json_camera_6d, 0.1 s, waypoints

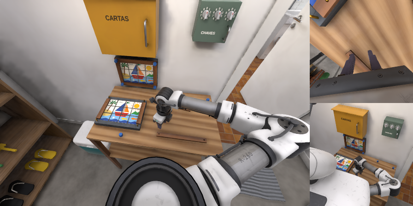R 40 117 663, -1 64 77, 58 -62 53, 38. Base. Camera 635, 0 -65 -76
{"arm": {"position": [0.040, 0.117, 0.663], "rotation": [-0.815, -0.448, 0.367, 0.579, -0.622, 0.528], "gripper": 0.038}, "base": [0.000, 0.000, 0.000]}

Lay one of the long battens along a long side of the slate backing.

{"arm": {"position": [0.084, 0.155, 0.641], "rotation": [-0.974, -0.177, 0.140, 0.225, -0.736, 0.638], "gripper": 0.038}, "base": [0.000, 0.000, 0.000]}
